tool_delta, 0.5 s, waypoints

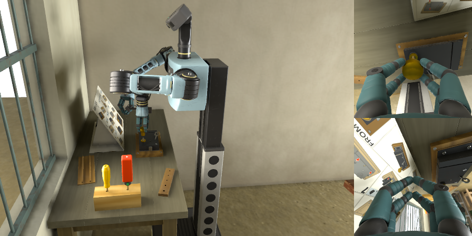R -299 671 1598, -8 82 -56, 99 0 -15, 0, tips 18 -6 131, 19 7 131, -19 5 130, -19 -8 131. L -170 680 1398, 0 100 0, 4 0 100, 27, tips 19 21 130, 19 -23 130, -19 -22 131, -19 21 131. Base. Camera 830, 1 40 92, 100 -2 0

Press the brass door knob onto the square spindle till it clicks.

R499500500500500500500t500502499i500496498m500496499r500503498 L499502509500500500485t500492498i500516495m500516495r500484494 B500500500
